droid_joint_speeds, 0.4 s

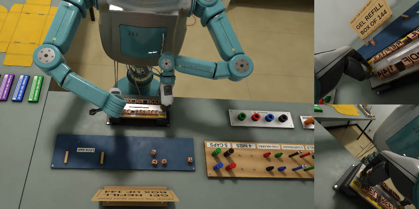R joints 83 22 -92 85 110 -100 -118, 390 -111 86, 0 0 -100, -100 -4 0, 10, tips 16 29 124, 16 63 125, 7 44 69. L joints 80 32 -100 133 32 -101 111, 391 105 88, 0 0 -100, -98 -18 0, 7, tips 15 -30 125, 16 -62 126, 7 -44 69. Torso joints 307. Base. Camera 860 -15 1017, -46 9 -89, 0 100 10

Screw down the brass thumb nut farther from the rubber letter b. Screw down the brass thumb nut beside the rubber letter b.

[-0.10, 0.38, 0.15, 0.24, 0.12, 0.56, 0.92, 1.00, -0.002, 0.004, 0.000, -0.001, -0.003, 0.001, 0.000, 0.000, -0.011, 0.25, 0.47, -0.24, 0.12, -0.11, 1.12, -1.08, 1.00, 0.000, 0.000, 0.000, 0.000, 0.000, 0.000, 0.000, 0.000, -0.008, 0.000, 0.000, 0.000, 0.000]
